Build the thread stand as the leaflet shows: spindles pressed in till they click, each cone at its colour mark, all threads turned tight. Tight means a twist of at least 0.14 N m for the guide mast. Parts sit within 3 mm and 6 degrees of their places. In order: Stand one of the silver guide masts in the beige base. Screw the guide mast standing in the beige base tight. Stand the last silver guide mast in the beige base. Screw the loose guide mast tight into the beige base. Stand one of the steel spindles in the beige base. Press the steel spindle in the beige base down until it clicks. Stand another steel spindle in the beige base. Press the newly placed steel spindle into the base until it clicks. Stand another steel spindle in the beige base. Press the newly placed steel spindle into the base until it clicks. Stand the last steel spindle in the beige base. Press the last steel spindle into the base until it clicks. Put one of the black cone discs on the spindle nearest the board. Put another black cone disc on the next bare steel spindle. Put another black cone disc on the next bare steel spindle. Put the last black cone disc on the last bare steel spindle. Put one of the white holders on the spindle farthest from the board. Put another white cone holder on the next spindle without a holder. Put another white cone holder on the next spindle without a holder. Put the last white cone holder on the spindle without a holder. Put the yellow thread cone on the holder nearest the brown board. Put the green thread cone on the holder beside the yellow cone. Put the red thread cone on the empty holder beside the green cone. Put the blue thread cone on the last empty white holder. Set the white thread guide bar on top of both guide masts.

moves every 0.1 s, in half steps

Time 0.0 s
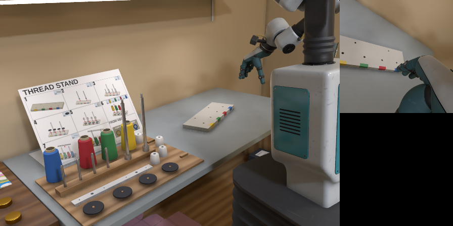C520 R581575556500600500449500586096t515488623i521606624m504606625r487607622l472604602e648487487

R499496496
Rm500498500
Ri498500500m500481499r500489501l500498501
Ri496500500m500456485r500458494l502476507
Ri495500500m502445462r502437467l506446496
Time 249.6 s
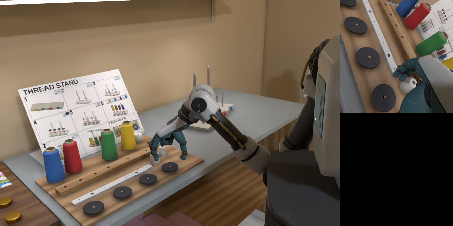C520 R495616470500600500401500511070t515504624i523589625m506590625r490540566l479539560e574615441

R501532497
R499536498t500501500
R499530496t500505500i500497500m500497500l500500499
R501518497t500503500l499500500
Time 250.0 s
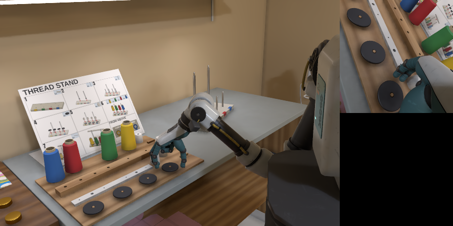C520 R495622470500600500401500511066t515507624i523588625m506588625r490540566l479539559e578616440

R501508497t500506500i500497500m500497500l500500499
Rt500499500i501499500m500499500r500500501l500500501
Rt500499500
Rt500504500i500495500m500495500
Rt500505500
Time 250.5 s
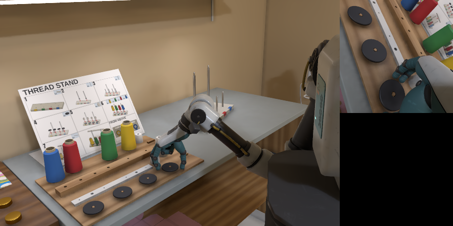C520 R495623470500600500401500511061t515509624i524585625m506585625r490540566l478539560e579616439

Rt500505500i500495500m500495500
Rt500504500i500495500m500495500
Rt500504500i500495500m500495500
Rt500499500i500499500m500495500
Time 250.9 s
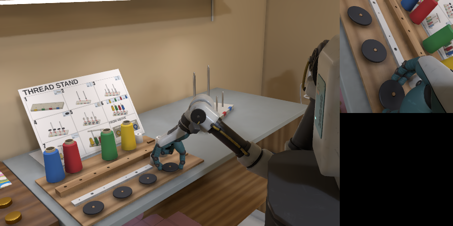C520 R495623470500600500401500511051t515513624i524579625m506579625r490540566l478539560e579616439

Rt500504500i500499500m500499500r500500499l501500499
Rt501510499i500497500m500498499r500500497l501500498
Rt501516498i499494499m500495498l501500497
Ri499493499r500500497
Rt501515498i499491499m500492499r500500497l501500497
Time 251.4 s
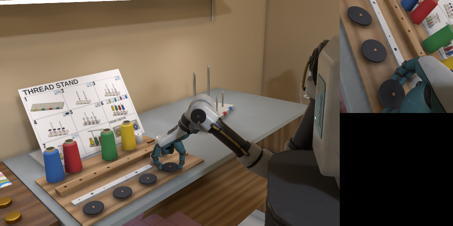C520 R495623470500600500401500511049t515515624i524579625m506579625r490540563l479539557e579616439

Rr500500497
Rr500500497l500500498
Rr500500497l500500498
hold
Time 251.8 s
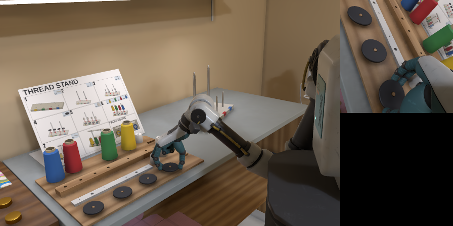C520 R495623470500600500401500511049t515515624i524578625m506578625r490540559l479539554e579616439

Rr500501497l500501498
R501490497
R501480497
R507470506500496500500t500515498r500501499l500501499
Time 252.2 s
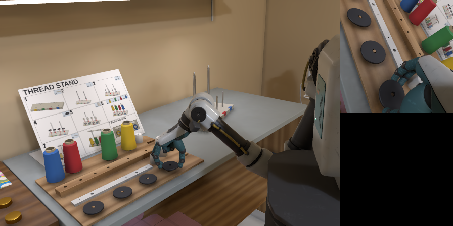C520 R495621470500600500401500511049t515515624i524578625m506578625r490540557l479540552e578616440

R518466519500492500500
R530464538500490500500
R536464553500488500500t501515498r499501499l500501499
R538464565500486500500
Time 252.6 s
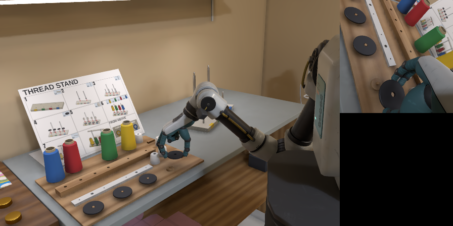C520 R500615479500600500400500504048t515515624i524578625m506578625r490542556l478541551e584613457

R533466569500484500500
R528470573500484500500
R525472574498484501500
R522472584498484501500
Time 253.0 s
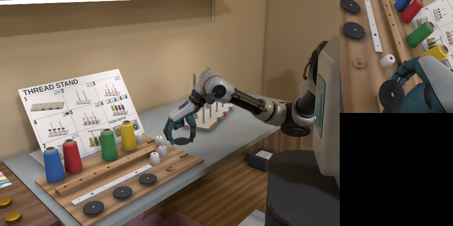C520 R506609494500600500400500493048t515515624i524578625m506578625r490542556l478542551e602595488

R518470592498482501500
R516470603500480500500
R520470617500478500500
R525468625501476502500
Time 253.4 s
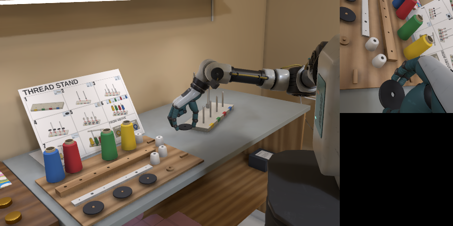C520 R510604515501600500402501479048t515515624i524578625m506578625r490542556l478542551e611567505

R534468626499478503500
R543470623500480500500
R552474617500484500500
R557478613500488500500
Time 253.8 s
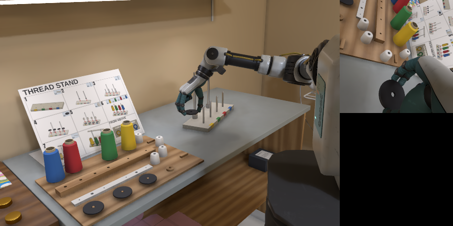C520 R519599539500600500406500467048t515515624i524578625m506578625r490542556l478542551e609557508

R562482609500490500500
R559488595500492500500
R552496578502494499500
R540502558501494497500
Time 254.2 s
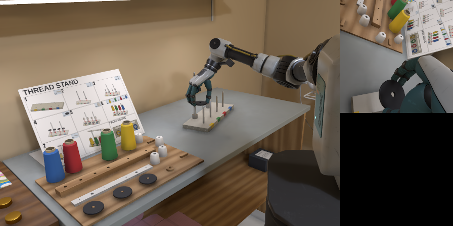C520 R529598558499600500407499462048t515515624i524578625m506578625r490542556l478542551e602559509

R526508535
R515508516501496497500
R508504503
hold
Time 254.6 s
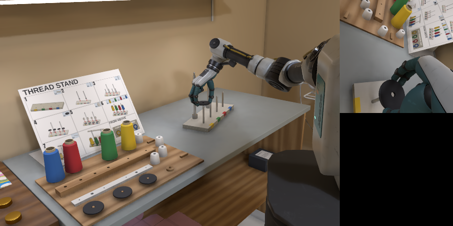C520 R532600562500600500408500460048t515515624i524578625m506578625r490542556l478542551e596560508

hold
hold
Rt502515498r500501500
hold
R502496493
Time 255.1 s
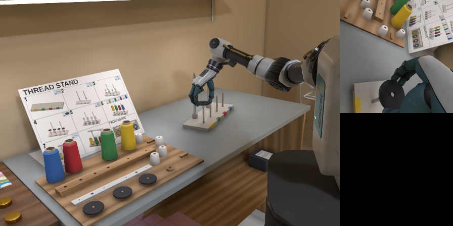C520 R532600562500600500408500460048t515515624i524578625m506578625r490542556l478542551e595560508

hold
hold
hold
R502502495
R503508497
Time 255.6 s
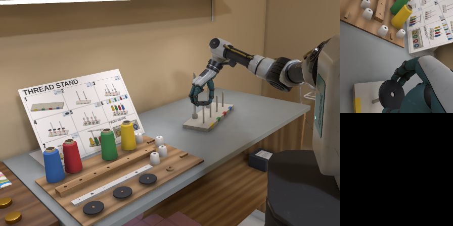C520 R532600562500600500408500460048t515515624i524578625m506578625r490543556l478542551e596560508

R503510497
R502506495
R502504495
R502504495
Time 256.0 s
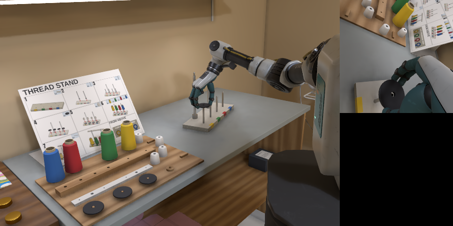C520 R532602562500600500408500460048t515515624i524578625m506578625r490543556l478542551e596561508

hold
hold
hold
R502510495
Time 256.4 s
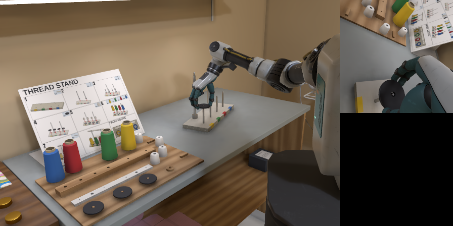C520 R532603562500600500408500460048t515515624i524578625m506578625r490543556l478542551e596561508

R502524495
R503546497
R503556497
R502560495
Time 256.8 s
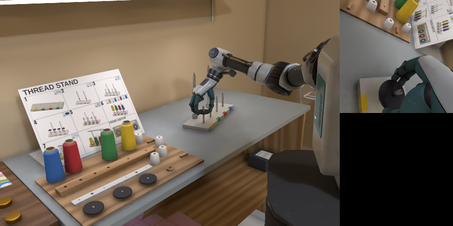C520 R532611562500600500408500460048t515515624i524578625m506578625r490543556l478542551e595565507

R502552495
R502538495
R502522495t501511499i499494500m500494499
Rt500504500i500498500m500498500
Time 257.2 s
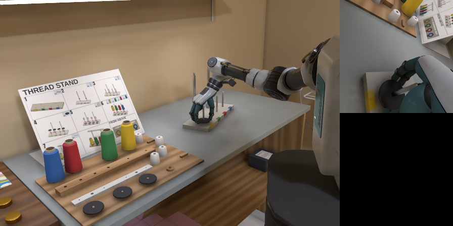C520 R532620562500600500408500460049t515515624i524578626m506578625r490543556l478542551e593568506

R502500495t500499500i500501500m500501500
Rt500497500i500503500m500503500
Rt500495500i500505500m500505500
Rt501493500i500507500m500508500r500500503l500498504
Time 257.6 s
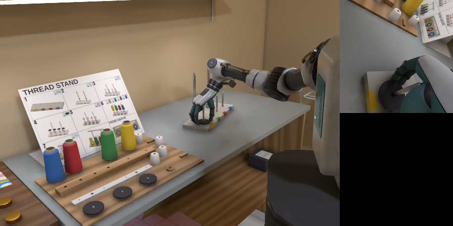C520 R532620562500600500408500460055t515511624i524582626m506581626r490543556l478542551e593568505

Rt500496500i500505500m500506500r500499504l500499503
Rm500503500r500498507l501498506
Rl501500503
Rm500499500r500501503l500500503
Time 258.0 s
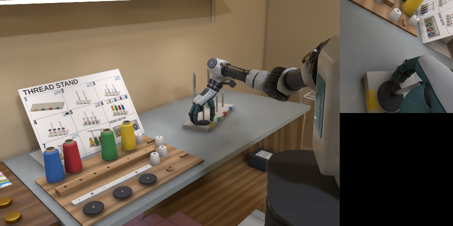C520 R532620562500600500408500460065t515507624i524586626m506587626r490541563l478540556e593568505

Rr500500502l500500502
Rr500500502
hold
Rr500499501l501500501
R503486497
R503470497
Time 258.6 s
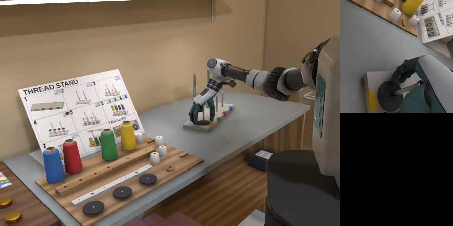C520 R532620562500600500408500460064t515507624i524586626m506586626r490540566l479539559e593568506

R502448495
R502426495
R502416495
R500418496
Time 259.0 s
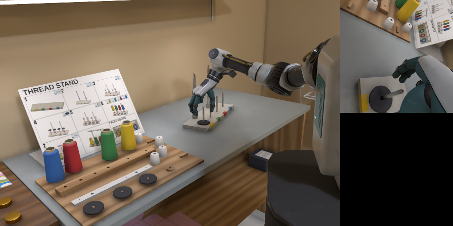C520 R532610562500600500408500460064t515507624i524586626m506586626r490540566l479540559e596563507

R500436494t500497500i500503500m500503500
R498456488
R490476474
R478490455
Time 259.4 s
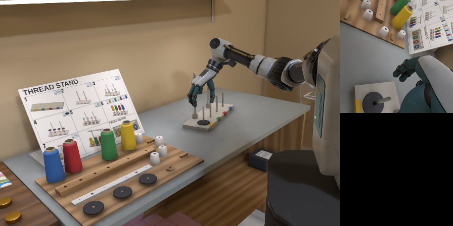C520 R531599560500600500408500460069t515505624i524589626m506589626r490540566l479540559e598560508

R464500430
R450504406
R443508387
R440510379
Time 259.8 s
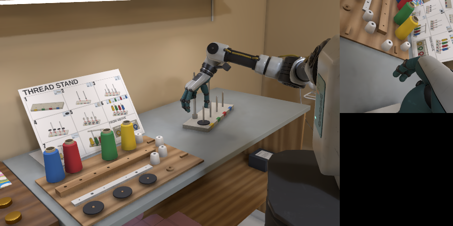C520 R522600544501600500408501460070t515504624i524589626m506589626r490540566l479540559e606559508

R440510378
R437510376
R438512378
R438512378
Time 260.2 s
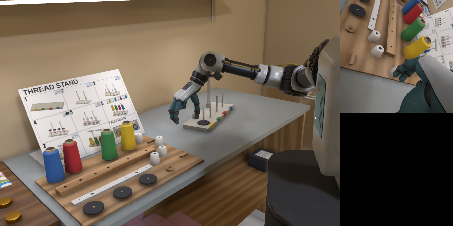C520 R510603520501600500408501460070t515504624i524589626m506589626r490540566l479540559e605568505

R440512378
R439512376
R442514379
R441516377
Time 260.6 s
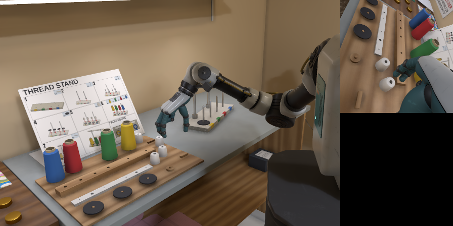C520 R498606497500600500408500460070t515504624i524589626m506589626r490540566l479540559e589591491

R441516377
R441516377
R443516376
R448518383
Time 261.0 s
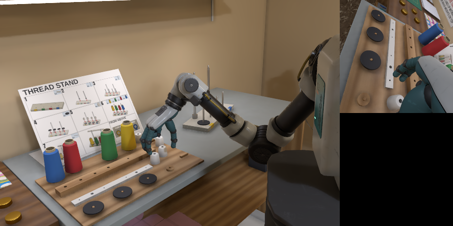C520 R488609476500600500408500460070t515504624i524589626m506589626r490540566l479540559e568607462

R455516400
R464516418
R473510437
R484508459
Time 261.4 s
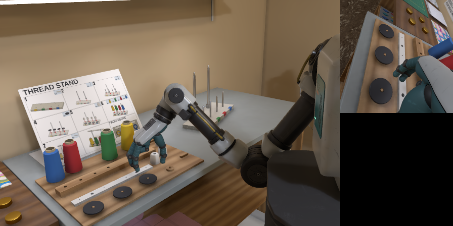C520 R480613458501600500408500460070t515504624i524589626m506589626r490540566l479540559e557609438

R491504478
R496502489
R500498496
hold
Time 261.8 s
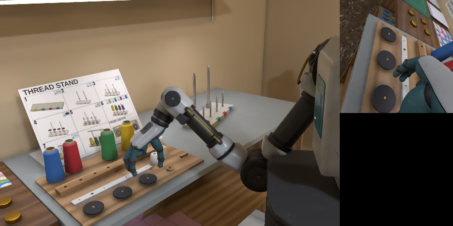C520 R478614454500600500408500460070t515504624i524589626m506589626r490540566l479540559e556608434

hold
hold
hold
R500498500
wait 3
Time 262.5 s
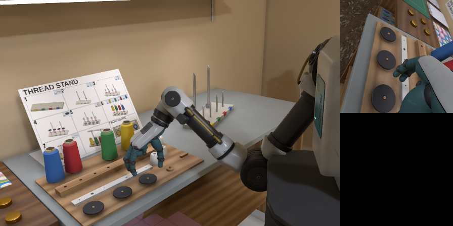C520 R478614454500600500408500460070t515504624i524589626m506589626r490540566l479540559e556608434

R502508499
R502520499
R504534499
R501534497t500503500i500497500m500497500
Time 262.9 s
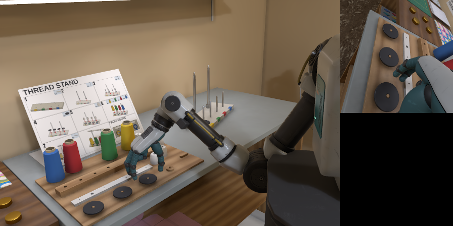C520 R478619454500600500408500460070t515504624i524589626m506589626r490540566l479540559e558609434

R501530497t500504500i500499500m500498499
R501518497t500503500i500498500m500498500
R501508497t500504500m500498500
Rt500499500m500499500
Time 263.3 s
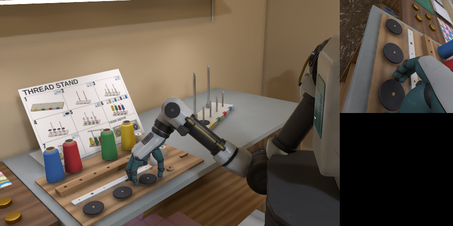C520 R478623454500600500408500460063t515509624i524587626m506586625r490540566l479540559e560610433

Rt500499500
Rt500504500i500496500m500495500
Rt500504500
Rt500504500i500496500m500495500
Rt500504500i500496500m500495500
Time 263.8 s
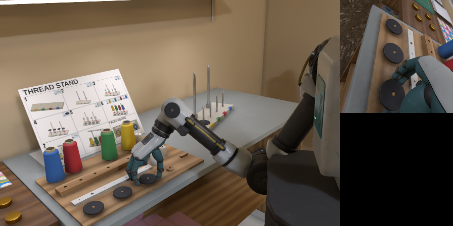C520 R478623454500600500408500460056t515511625i524583626m506581625r490540566l479540559e560611433

Rt500504500i500495500m500495500
Rt500504500i500495500m500495500
Rt500499500i500495500m501500500
Rt500502500i500499500m500498500
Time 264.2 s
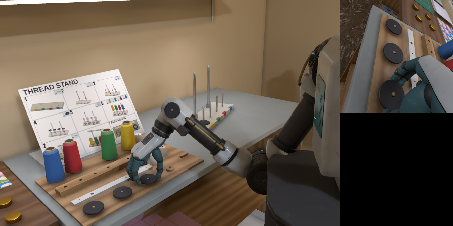C520 R478623454500600500408500460051t515513625i524579626m506578626r490540566l479540559e560610433

Rt501508499i500497499m500496499r500500499l500500499
Rt501515498i499495499m500493498r500500497l500500497
Rt501515498i499493499m500492498
Rt501515498i499492499m500491498r500500497l501500498
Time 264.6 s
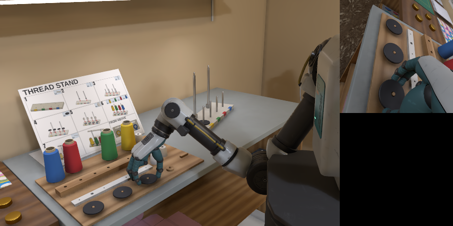C520 R478623454500600500408500460049t515514624i524578625m506578625r490540563l479540557e560611433

Rr500500497l501501498
Rl501501498
Rr500500497l500500498
Rl500500498
R502488499500502500500r500501497l500500498
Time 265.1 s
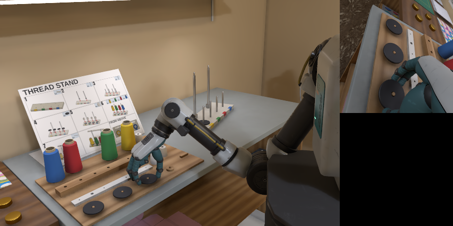C520 R478623454500600500408500460048t515514624i524578625m506577625r490540559l479540553e560611433

R502474499500504500500
R502458510501514502500l500501498
R503448529501526502500
R507444555500540500500r500501499
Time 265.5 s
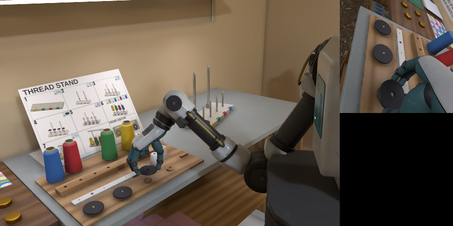C520 R478617457500600500405500469048t515514624i524578625m506577625r490541557l478541551e559610435

R510442582500552500500
R518446602500560500500
R527450614500564500500r499501499
R539456618502564499500
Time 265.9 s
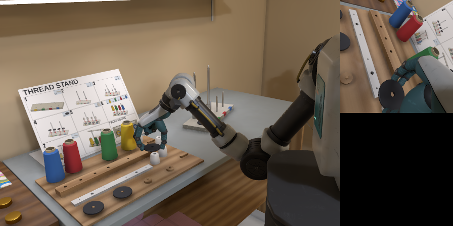C520 R482606478500600499401500512048t515514624i524578625m506577625r490542556l478541551e560608448

R547460621502562499500
R555464618502562499500
R563468617500562500500
R570472614500562500500
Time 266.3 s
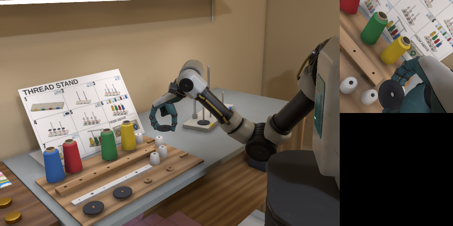C520 R493600502500600499414500551048t515514624i524578625m506577625r490542556l478541551e569604467

R575474610500562500500
R577474605502562499500
R580474602502562499500
R583476598502562499500
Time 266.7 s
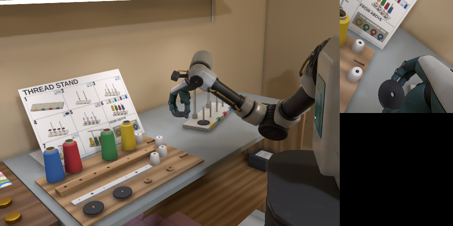C520 R508596524500600500443500582048t515514624i524578625m506577625r490542556l478541551e584595486

R586476600500562500500
R585478602500562500500
R586478606500562500500
R584484611502558499500
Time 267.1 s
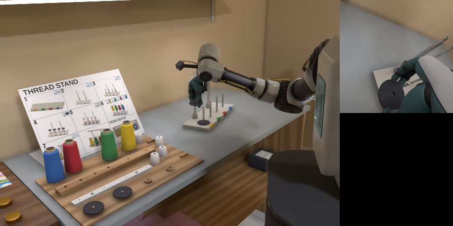C520 R525592545500600499481501598048t515514624i524578625m506577625r490542556l478541551e600579500

R579488615502550499500
R571498616502540499500
R559510614500528500500
R546522602500516500500
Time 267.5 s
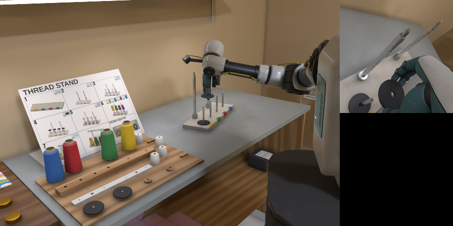C520 R538593568500600499507501600048t515514624i524578625m506577625r490542556l478541551e607565506

R531528585
R519530559502504499500
R509526533502506499500
R502516512
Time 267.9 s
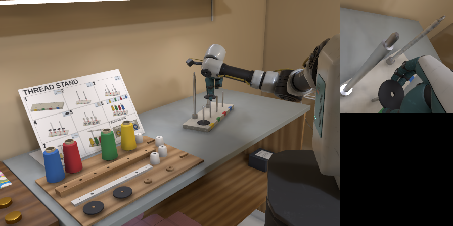C520 R542599579500600499511501599048t515514624i524578625m506577625r490542556l478541551e602570505

R501506502
hold
hold
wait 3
R500496496
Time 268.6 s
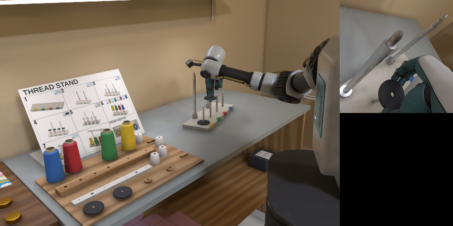C520 R542600580500600500511500599048t515514624i524578625m506577625r490542556l478541551e601571504

hold
R500496496
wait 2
R501500497
R501506497
R502510495
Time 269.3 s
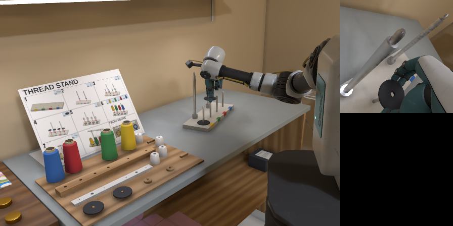C520 R542601579500600500511500599048t515514624i524578625m506577625r490542556l478541551e600571504

R502508495
R501506497
R501504497
hold
